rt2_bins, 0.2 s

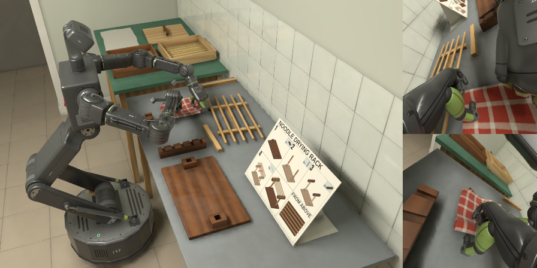R 440 -25 17, 1 4 -100, 24 97 4, 29, tips 16 16 107, 16 77 108, 6 43 75, -10 40 66, -21 39 60. L 585 -24 25, -1 3 -100, -37 93 3, 29, tips 16 -16 107, 16 -77 107, 7 -44 74, -10 -40 66, -21 -39 60. Base. Camera 61 -1750 1166, 24 77 -59, 95 -32 -3

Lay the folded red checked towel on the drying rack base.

0 128 128 116 128 128 128 177 128 128 128 128 128 128 128 128 128 128 128 128 128 128 128 128 128 116 128 128 128 178 128 128 128 128 128 128 128 128 128 128 128 128 128 128 128 128 128 128
